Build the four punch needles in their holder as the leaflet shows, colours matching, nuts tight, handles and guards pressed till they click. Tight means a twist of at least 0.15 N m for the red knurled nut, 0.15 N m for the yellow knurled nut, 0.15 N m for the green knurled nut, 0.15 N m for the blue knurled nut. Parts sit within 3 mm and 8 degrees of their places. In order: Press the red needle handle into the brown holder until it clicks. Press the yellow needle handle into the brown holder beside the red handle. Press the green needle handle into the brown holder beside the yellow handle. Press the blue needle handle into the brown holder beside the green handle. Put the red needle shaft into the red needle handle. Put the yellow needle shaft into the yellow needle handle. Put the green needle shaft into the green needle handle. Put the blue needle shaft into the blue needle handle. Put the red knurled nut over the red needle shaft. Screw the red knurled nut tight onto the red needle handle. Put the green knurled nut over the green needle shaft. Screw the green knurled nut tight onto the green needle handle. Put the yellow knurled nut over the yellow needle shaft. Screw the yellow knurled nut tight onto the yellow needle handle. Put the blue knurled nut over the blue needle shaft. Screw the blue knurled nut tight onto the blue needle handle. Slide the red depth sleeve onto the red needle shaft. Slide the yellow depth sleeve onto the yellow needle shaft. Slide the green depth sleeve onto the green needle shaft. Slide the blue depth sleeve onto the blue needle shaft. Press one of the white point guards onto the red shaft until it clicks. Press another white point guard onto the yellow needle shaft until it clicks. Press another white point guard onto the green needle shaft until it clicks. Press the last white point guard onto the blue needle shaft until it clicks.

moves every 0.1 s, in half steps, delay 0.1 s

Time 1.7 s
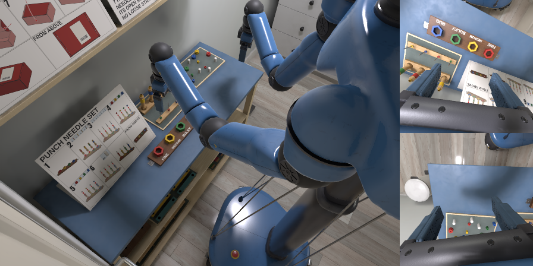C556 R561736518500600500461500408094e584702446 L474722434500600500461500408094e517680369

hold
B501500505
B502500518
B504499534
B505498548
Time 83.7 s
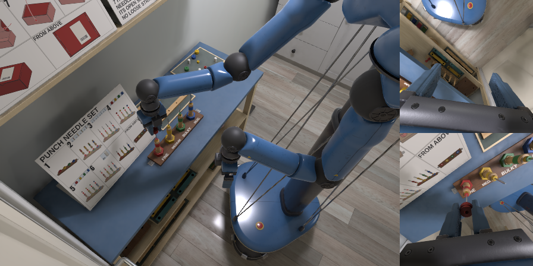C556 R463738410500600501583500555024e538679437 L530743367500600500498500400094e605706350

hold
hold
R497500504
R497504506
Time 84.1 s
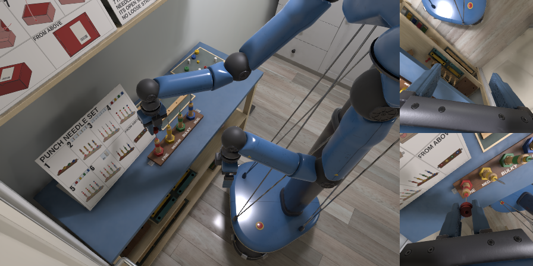C556 R463738410500600500583500555024e538679437 L530743367500600500498500400094e605706350

R497512504
R500522502
R500536500
R500546500
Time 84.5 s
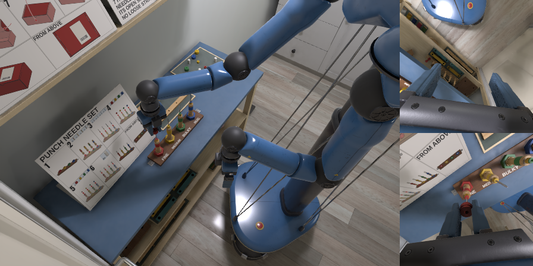C556 R463741411500600501583500555024e538678437 L530743367500600500498500400094e605706350

R500546500
R500542500
R500534500
R502524500
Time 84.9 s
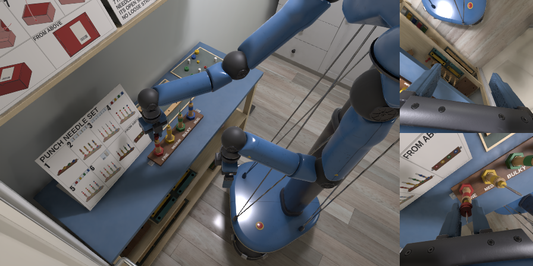C556 R462751411500600501583500555024e536677437 L530743367500600500498500400094e605706350

R502512500
hold
hold
hold
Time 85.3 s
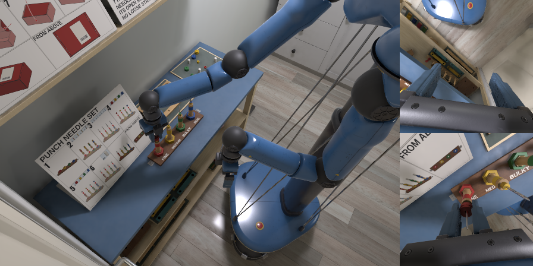C556 R462753411499600500584501555024e536676437 L530743367500600500498500400094e605706350

R502512500500544498500
R502512500500588500500
R500506500500600500500
R500502502500602500500
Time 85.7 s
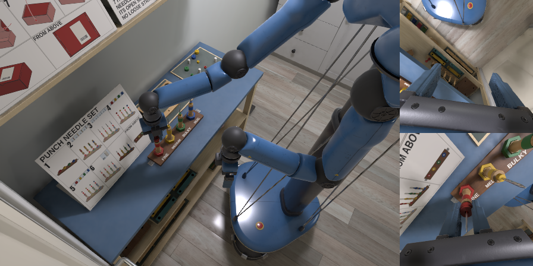C556 R463754411500600501597500525024e536676437 L530743367500600500498500400094e605706350

R500502502500604502500
R500502500500604502500
R500502500500602500500
R500502500500602500500
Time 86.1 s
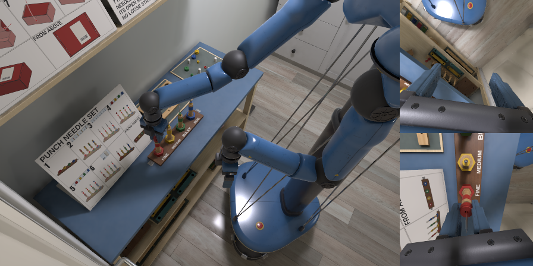C556 R463754411500600500586500448024e536676437 L530743367500600500498500400094e605706350

R500502500500602502500
R498502502500602502500
R498502502500602500500
R498502502500604500500
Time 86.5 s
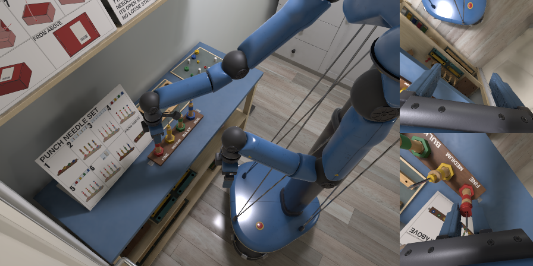C556 R463754411500600500525500403024e536676437 L530743367500600500498500400094e605706350

R498502502500604500500
R498502502500602500500
R498502502502602500500
R498502502502604500500
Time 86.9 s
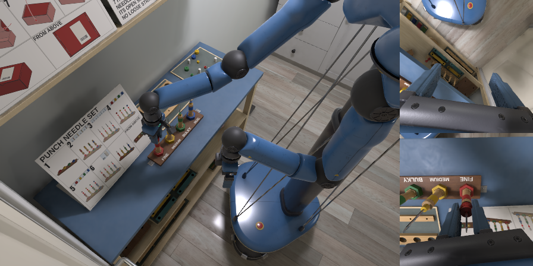C556 R463754410500600500448500414024e536676437 L530743367500600500498500400094e605706350

R498502502500604502500
R498502502500602502500
R498502502500602500500
R497502504500604500500
